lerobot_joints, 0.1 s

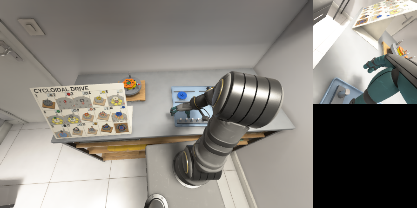R joints 4 8 -23 139 52 55 -137, 321 -15 83, 0 1 -100, 33 95 1, 80, tips 12 -7 104, 20 86 105, 5 86 105. Torso joints 532. Base. Head -6 57. Camera 9 151 691, 55 -6 -83, -10 -99 0
{"j1.pos": 4.1, "j2.pos": 7.7, "j3.pos": -23.2, "j4.pos": 138.8, "j5.pos": 52.0, "j6.pos": 54.7, "j7.pos": -137.1, "grip.pos": 100, "thumb_x.pos": 12.2, "thumb_y.pos": -7.2, "thumb_z.pos": 104.2, "index_x.pos": 20.1, "index_y.pos": 85.7, "index_z.pos": 105.0, "middle_x.pos": 5.4, "middle_y.pos": 85.8, "middle_z.pos": 104.9, "t1.pos": 531.5, "forward.pos": 0.0, "left.pos": 0.0, "turn_left.pos": 0.0, "pan.pos": -5.9, "tilt.pos": 56.6}

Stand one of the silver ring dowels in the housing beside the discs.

{"j1.pos": 5.3, "j2.pos": 7.7, "j3.pos": -24.2, "j4.pos": 139.7, "j5.pos": 51.0, "j6.pos": 55.0, "j7.pos": -139.2, "grip.pos": 100, "thumb_x.pos": 12.2, "thumb_y.pos": -7.2, "thumb_z.pos": 104.4, "index_x.pos": 20.0, "index_y.pos": 85.1, "index_z.pos": 105.0, "middle_x.pos": 5.4, "middle_y.pos": 85.7, "middle_z.pos": 104.9, "t1.pos": 531.5, "forward.pos": 0.1, "left.pos": -0.1, "turn_left.pos": 0.0, "pan.pos": -5.9, "tilt.pos": 56.6}
